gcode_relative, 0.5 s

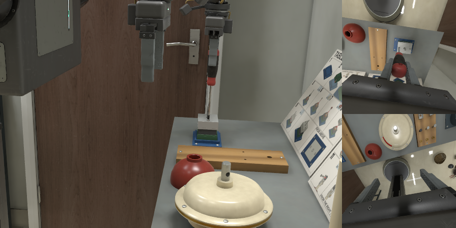R 362 -134 294, 0 0 -100, 0 -100 0, 110. L 469 283 246, -1 1 -100, 6 100 0, 31. Base. Camera 475 -918 444, -9 95 -29, 99 11 4

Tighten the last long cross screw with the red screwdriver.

T2 G91 G1 X-1.8 Y-1.7 Z0.9 A-0.1 B0.0 C-58.8 S21.5
